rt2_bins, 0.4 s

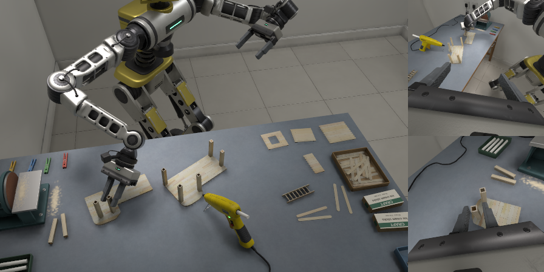R 331 -653 73, 6 -76 -64, -100 -7 0, 30. L 430 27 299, -27 -83 -48, -90 40 -18, 110. Camera 954 -1030 1056, -39 57 -72, 83 56 0

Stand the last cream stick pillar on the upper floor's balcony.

0 126 161 175 128 128 128 159 128 128 128 128 128 128 0
